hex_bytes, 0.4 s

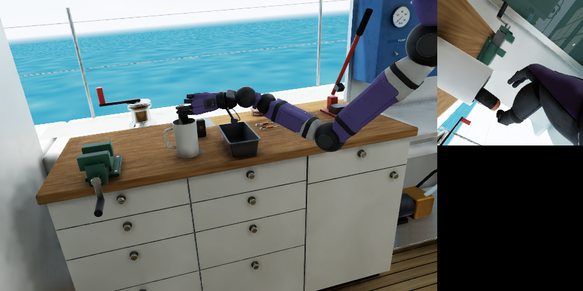R -146 306 1174, -69 12 72, -72 -1 -69, 65, tips 15 8 122, 24 87 123, 6 88 123, -8 31 78, -18 33 70. Camera 506, -3 37 93, 100 8 0

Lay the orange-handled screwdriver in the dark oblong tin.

80D7848938017927DA4E1800800800800800800800800800800800800800800800
